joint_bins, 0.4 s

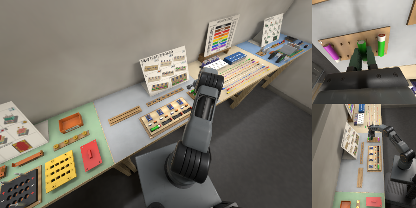R joints 40 64 61 0 55 -142, 517 -382 48, 1 0 -100, 98 21 1, 17. Torso joints 526. Base. Head -19 53. Camera 10 142 746, 57 -20 -80, -32 -95 0

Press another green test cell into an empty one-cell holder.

117 80 206 128 98 138 0 128 128 128 128 128 128
